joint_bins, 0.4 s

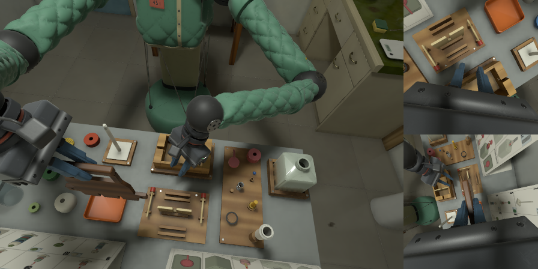R joints 89 16 -52 64 -92 104 -38, 957 -9 1120, 2 42 -91, 100 -4 0, 14. L joints 70 40 -59 104 -107 85 12, 844 130 885, 31 -30 -90, -70 -71 0, 28. Torso joints 497. Base. Camera 1087 185 1485, -52 1 -86, -7 100 5

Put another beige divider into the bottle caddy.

132 144 120 140 143 127 129 0 134 121 130 97 156 129 51 66 124 128 128 128
